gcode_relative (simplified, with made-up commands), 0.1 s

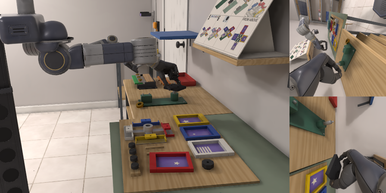R 629 -119 154, 20 -59 -78, 94 33 -1, 45, tips 14 6 124, 15 87 125, 6 45 63, -10 43 56, -22 42 51. L 628 279 152, 65 -24 -72, 34 94 -1, 0, tips 15 -40 124, 18 -51 126, 6 -44 68, -10 -41 60, -21 -40 55. Base. Camera -101 -1189 517, 45 84 -31, 88 -48 -2

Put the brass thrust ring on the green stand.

T1 G91 G1 X0.7 Y2.3 Z2.9 A0.0 B0.0 C1.5 S29.5
T2 G91 G1 X-2.9 Y-6.1 Z-3.0 A0.1 B-0.7 C1.0 S0.0
T2 M100 (thumb) -0.6 1.0 -1.1
T2 M100 (middle) 0.0 0.7 1.1
